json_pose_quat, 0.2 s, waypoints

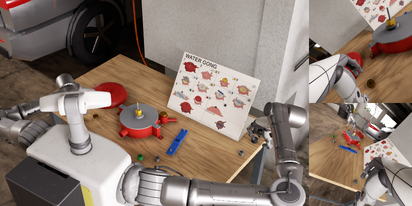R 613 -400 174, 0 0 -100, 39 92 0, 24, tips 15 23 122, 17 78 124, 7 47 80, -11 44 72. L 568 433 50, 0 -1 -100, -97 26 0, 61, tips 12 -12 134, 25 -89 135, 7 -90 135, -11 -43 72. Base. Camera -535 -661 1273, 66 43 -62, 52 -85 -3
{"right": {"position": [0.613, -0.400, 0.174], "rotation": [0.001, -0.199, -0.980, -0.002], "gripper": 0.024, "thumb": [0.015, 0.023, 0.122], "index": [0.017, 0.078, 0.124], "middle": [0.007, 0.047, 0.080], "ring": [-0.011, 0.044, 0.072]}, "left": {"position": [0.568, 0.433, 0.050], "rotation": [0.001, 0.610, -0.793, 0.003], "gripper": 0.061, "thumb": [0.012, -0.012, 0.134], "index": [0.025, -0.089, 0.135], "middle": [0.007, -0.090, 0.135], "ring": [-0.011, -0.043, 0.072]}, "base": [0.000, 0.000, 0.000]}

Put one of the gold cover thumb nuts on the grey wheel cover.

{"right": {"rotation": [0.005, -0.200, -0.980, -0.001], "thumb": [0.014, 0.022, 0.122]}, "left": {"position": [0.567, 0.428, 0.048], "rotation": [0.000, 0.606, -0.795, -0.001], "gripper": 0.046, "thumb": [0.014, -0.021, 0.134], "index": [0.025, -0.081, 0.135], "middle": [0.007, -0.082, 0.135], "ring": [-0.011, -0.044, 0.072]}, "base": [0.000, -0.001, 0.000]}
